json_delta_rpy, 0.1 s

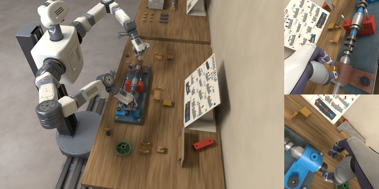R 491 -240 145, 0 -6 -100, 100 0 0, 43, tips 15 18 125, 23 76 125, 6 75 125, -10 41 66, -21 39 60. L 488 201 151, 2 0 -100, -71 71 -1, 4, tips 16 -34 125, 16 -60 125, 6 -45 62, -10 -43 55, -22 -42 51. Base. Camera 691 -1041 1145, -10 67 -74, 99 14 0

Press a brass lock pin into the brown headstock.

{"right": {"grip": 0.44}, "left": {"position": {"x": 0.0, "y": -0.1, "z": -1.7}, "rotation": {"roll": -0.3, "pitch": 0.1, "yaw": 0.0}, "grip": 0.00, "thumb": {"thumb_x": 0.9, "thumb_y": -4.1, "thumb_z": -3.5}, "index": {"index_x": 1.0, "index_y": 4.1, "index_z": -3.5}}}
